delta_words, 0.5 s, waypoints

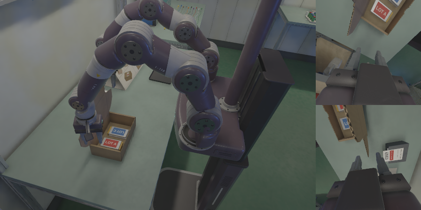R -214 660 862, 1 100 -7, -98 2 22, 45. L -213 667 505, 1 100 4, 99 -2 12, 45. Base. Camera 1679, 4 68 74, 100 -6 0

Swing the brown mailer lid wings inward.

R tipleft 1 L left 64 up 9 away 45 tipaway 2 cw 20 tipleft 1 B500500500
